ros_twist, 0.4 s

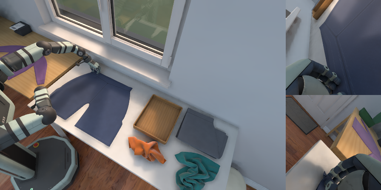R 183 233 13, 0 0 -100, -62 78 0, 0, tips 14 39 100, 17 51 104, 3 50 104, -10 49 102. L 578 459 14, 0 1 -100, -86 51 1, 15, tips 13 -26 104, 18 -53 105, 3 -54 105, -10 -55 102. Base. Camera 631 -569 1028, 21 56 -80, 96 -27 7

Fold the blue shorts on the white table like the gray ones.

right_twist: {linear: {x: 0.008, y: -0.008, z: -0.001}, angular: {x: 0.00, y: 0.00, z: 0.00}}
right_gripper: {position: 0.000}
right_thumb: {thumb_x: 0.007, thumb_y: 0.049, thumb_z: -0.029}
right_index: {index_x: -0.002, index_y: -0.032, index_z: -0.014}
right_middle: {middle_x: 0.000, middle_y: -0.016, middle_z: -0.005}
right_ring: {ring_x: 0.000, ring_y: -0.004, ring_z: 0.001}
left_twist: {linear: {x: 0.010, y: -0.004, z: -0.002}, angular: {x: 0.00, y: 0.00, z: 0.00}}
left_gripper: {position: 0.000}
left_thumb: {thumb_x: 0.015, thumb_y: -0.093, thumb_z: -0.055}
left_index: {index_x: -0.004, index_y: 0.062, index_z: -0.027}
left_middle: {middle_x: 0.001, middle_y: 0.034, middle_z: -0.012}
left_ring: {ring_x: 0.000, ring_y: 0.006, ring_z: 0.000}
cmd_vel: {linear: {x: 0.000, y: 0.000}, angular: {z: 0.000}}
